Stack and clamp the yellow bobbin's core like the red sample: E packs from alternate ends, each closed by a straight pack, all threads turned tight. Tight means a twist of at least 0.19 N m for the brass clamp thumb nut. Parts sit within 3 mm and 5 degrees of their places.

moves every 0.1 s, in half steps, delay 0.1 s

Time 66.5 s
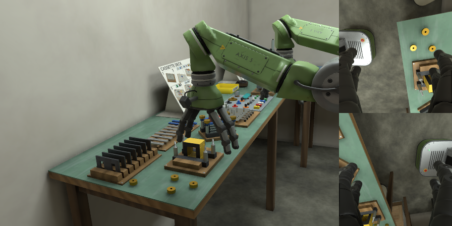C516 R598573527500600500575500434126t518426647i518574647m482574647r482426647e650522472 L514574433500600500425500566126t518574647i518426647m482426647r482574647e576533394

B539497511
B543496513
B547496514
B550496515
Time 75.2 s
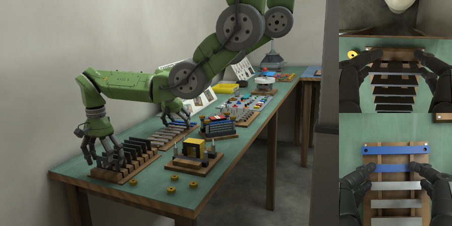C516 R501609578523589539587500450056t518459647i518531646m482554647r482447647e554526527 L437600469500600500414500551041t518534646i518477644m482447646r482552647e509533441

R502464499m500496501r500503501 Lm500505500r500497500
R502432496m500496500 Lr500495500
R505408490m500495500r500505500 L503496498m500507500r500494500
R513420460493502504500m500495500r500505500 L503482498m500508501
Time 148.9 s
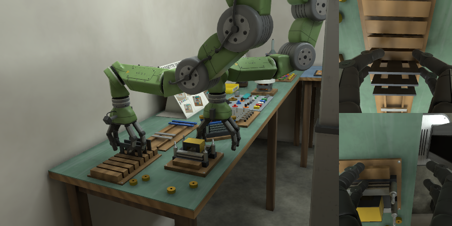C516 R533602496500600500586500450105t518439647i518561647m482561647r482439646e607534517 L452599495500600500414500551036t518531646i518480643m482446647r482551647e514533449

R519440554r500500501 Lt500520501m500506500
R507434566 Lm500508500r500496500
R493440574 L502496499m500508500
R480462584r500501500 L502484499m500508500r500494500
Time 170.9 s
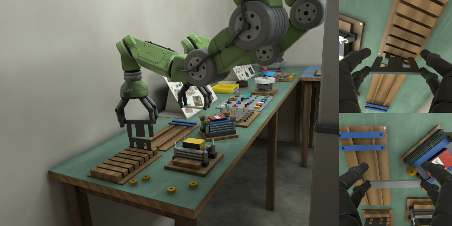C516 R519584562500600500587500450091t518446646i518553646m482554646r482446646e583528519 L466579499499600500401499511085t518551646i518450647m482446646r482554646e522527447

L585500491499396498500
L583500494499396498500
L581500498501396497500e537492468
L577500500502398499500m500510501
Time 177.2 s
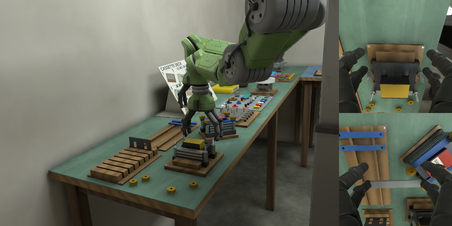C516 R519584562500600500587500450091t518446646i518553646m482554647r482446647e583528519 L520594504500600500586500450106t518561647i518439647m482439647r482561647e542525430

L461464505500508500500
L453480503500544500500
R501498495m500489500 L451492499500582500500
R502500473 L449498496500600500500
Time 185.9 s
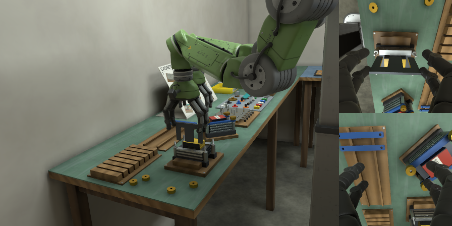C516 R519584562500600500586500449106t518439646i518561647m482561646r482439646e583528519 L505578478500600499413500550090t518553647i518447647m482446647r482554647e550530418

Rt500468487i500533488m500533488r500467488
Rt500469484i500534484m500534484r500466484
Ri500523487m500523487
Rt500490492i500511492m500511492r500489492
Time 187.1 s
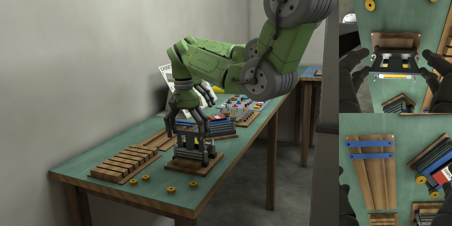C516 R516586571500600500586500449126t518410637i518590636m482590636r482410637e577528525 L505586479501600500414500551090t518553647i518447647m482446646r482553646e550532417

R485508553t500504502i500496503m500496503r500505503 L499502491
R485508553t500502502i500496503m500496503r500505503 L495502484
R485512553t500499499i500499501m500499501r500502501 L491504477
R485516549t500506503i500488505m500488505r500512505 L486508473m500512501
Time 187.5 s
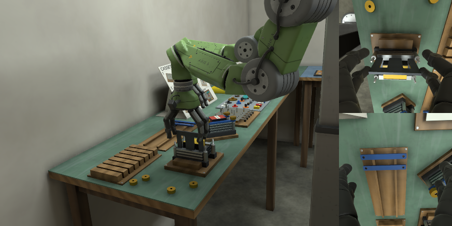C516 R512589583500600500586499449126t518419642i518581642m482581642r482418642e570526533 L505586477501600500414500551090t518553647i518447647m482446646r482554646e551533417

R489530537t500501501i500498501m500498501r500501501 L484514470m500512501r500488501
R495542522t500504502i500492503m500492503r500506503 L484518470
R498544508t500500501i500504498m500504498r500497499 L486522473
R500534500t500501500i500503499m500503499 L487526475m500513501
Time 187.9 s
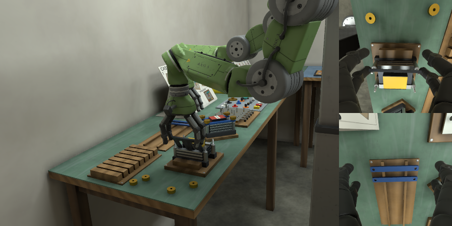C516 R510596592501600500586499449126t518421644i518575645m482575645r482423645e565526539 L501589471501600500414501551090t518553647i518447647m482446647r482554646e554533416

R502518496t500499500 L489530478
R502504499 L492532484
R502500499 L497530490m500513500
L500524496
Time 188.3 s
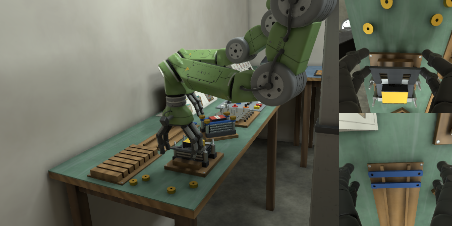C516 R510601592500600500586500449126t518421644i518578644m482578644r482422644e565527539 L499596467501600500414501551090t518553647i518447647m482447647r482554646e556535416

L508512509r500487501
L516502523
L520498530m500512500
L520498530
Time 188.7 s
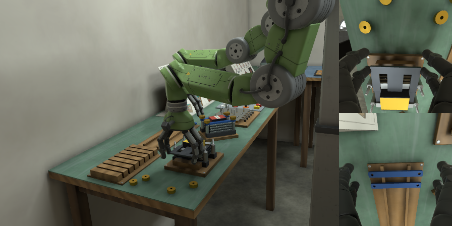C516 R510601592500600500586500449126t518421644i518578644m482578644r482422644e565527539 L500599469500600500414500551090t518553647i518447647m482447647r482554647e555536416

L514500520
L508500509t500503500i500497500m500509501r500489501
Lt500508500i500492500m500503502r500495502
L503500501t500507500m500502502r500496502
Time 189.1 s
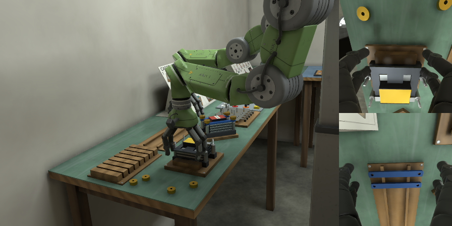C516 R510601592500600500586500449126t518421644i518578644m482578644r482422644e565527539 L503599474500600500414500551091t518554647i518447647m482447647r482554647e553536416

Lm500501501r500497502
Lm500500501r500499501
Lm500499500r500500501
Lm500498500r500501500
Lm500497499r500501499
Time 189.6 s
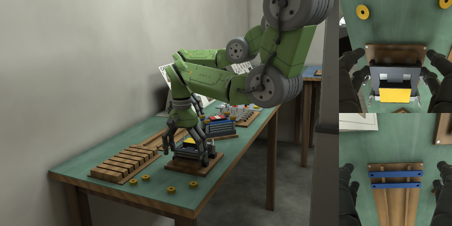C516 R510601592500600500586500449126t518421644i518578644m482578644r482422644e565527539 L503599474500600500414500551105t518561647i518440647m482445648r482555648e553536416

Lm500495499r500503499
R502502499 L500498496r500504499
R501520497 L492500484m500497499r500504499
R501538497 L491500470r500503499
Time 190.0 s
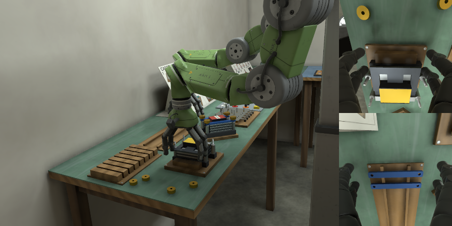C516 R510601592500600500586500449126t518421644i518578644m482578644r482422644e565528539 L502599473500600500414500551105t518561647i518440647m482440647r482558648e553536416

R501540497 L512500458
R502532499t500507502i500497502m500497502r500502501 L538500454
R502518499t500509502i500491502m500491502r500507502 L555500460
R502508499i500488502m500488502r500511503 L560500471
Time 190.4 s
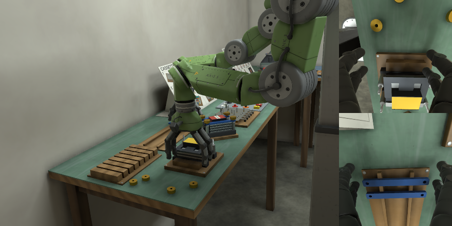C516 R510610592500600500586500449126t518425646i518577645m482577645r482423644e564529540 L507599465500600500414500551105t518561647i518440647m482439647r482561647e559534411

Rt500504501i500496501m500496501r500509502 L544500492
Rt500504500i500496500r500502501 L525500511
Rt500500501i500490503m500487504r500513504 L511500519
Rt500511503i500472504m500468505r500530505 L510500520
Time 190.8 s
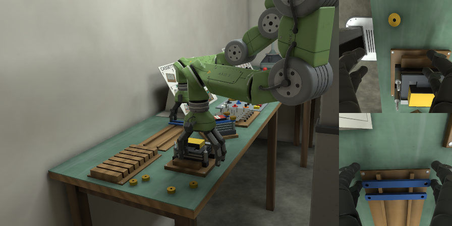C516 R510610592500600500586500449120t518432647i518568647m482573646r482429646e564529541 L515599464500600500414500551105t518561647i518440647m482439647r482561647e562531403

Rt500522505i500456502m500451503r500547503 L509498515
Rt500525504i500458499m500447502r500552502 L507498508
Rt500515502i500475498m500451502r500549502 L505500501
Rt500483495i500537496m500496500r500504500 L503498498t500496500i500503500m500503500r500497500
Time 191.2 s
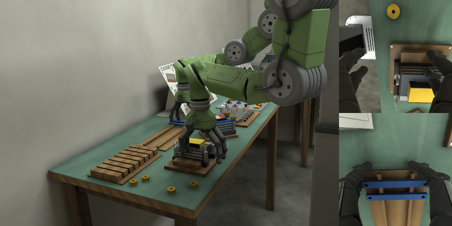C516 R509610592500600500586500449055t518454652i518525650m482570647r482430647e564529540 L516599467500600500414500551105t518561647i518440647m482439647r482561647e559532403

Rt500478495 L495496487t500491500i500508500m500508500r500492500
Rm500495500r500506500 L486488476t500488500i500512500m500512500r500488500
Rm500493501 L474468464t500491500i500512500m500512500r500488500
Ri500505499m500492502r500508502 L459448459t500494500i500512500m500512500r500488500
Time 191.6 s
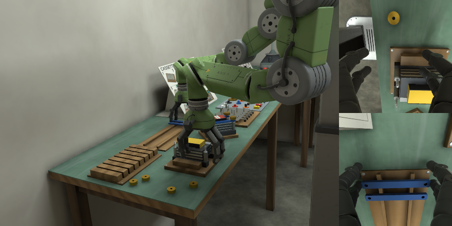C516 R509611592500600500586500449113t518435647i518564647m482571645r482429645e564529540 L514597464501600500414501551086t518551647i518448647m482448647r482552647e561531403

Rm500491502r500509502 L444442468t500497500i500512500m500512500r500488500
R502496499m500490502r500510502 L431446486t500496500i500512500m500512500r500488500
R502484499m500489503r500511503 L419462502t500494500i500512500m500512500r500488500
R500464500m500488503r500511503 L411476511t500492500i500512500m500512500r500488500
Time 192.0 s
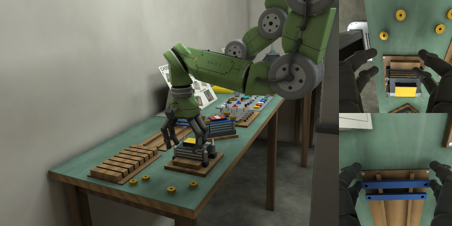C516 R510610592500600500586500449117t518434647i518567647m482571645r482429645e564529540 L501585459501600501414500551067t518545647i518462647m482462647r482538647e564530412

R499434498m500487504r500512504 L409480515t500490500i500512500m500512500r500488500
R502410492r500513504 L410480514t500488500i500512500m500512500r500488500
R504408472m500486504r500514504e512474481 L412480513t500488500i500505500m500505500r500495500e421516547
R508424446m500485504r500515504e518478468 L414480512t500488500i500505500m500505500r500495500e421512543
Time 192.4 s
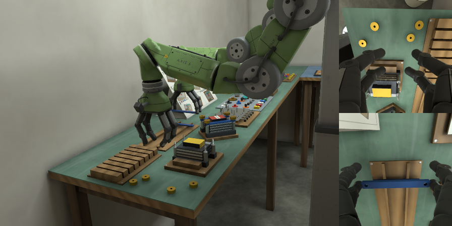C516 R509595591500600501586501449117t518434647i518567647m482571645r482429645e566527539 L480581462501600500414501551041t518533647i518476647m482476647r482524647e549532424

R508456420m500484504r500516504e527498456 L425482510t500497499i500505499m500505499r500495499e432500534
R509484402t500496500i500504500m500488505r500513505 L444488508t500490497i500519494m500519494r500481494
R511498393r500512505 L472492503t500496500i500501500m500501500r500499500
R511500393 L494496501t500491498i500509497m500509497r500491497
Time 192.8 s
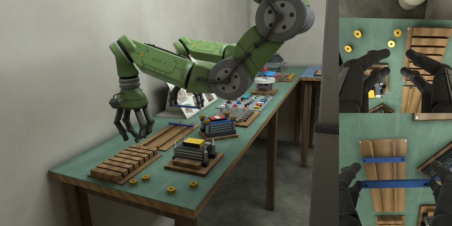C516 R511587574500600501586501449121t518431647i518569647m482571646r482429646e572526529 L465578464501600500414501551019t518522645i518487644m482487644r482513644e534533432

R513500394t500499500 Lt500500502i500491503m500491503r500509503
R512500395 Lt500501501
R511500393 L502498499
R510502396
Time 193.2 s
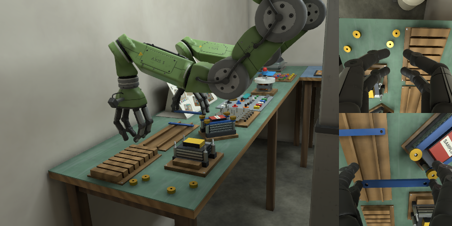C516 R513587551500600501586501449125t518429647i518571647m482571647r482429647e582528518 L465578464501600500414500551023t518520646i518481646m482481646r482519646e533533432

R510502396 Lr500501500
R510500396
R510500396
R512500395
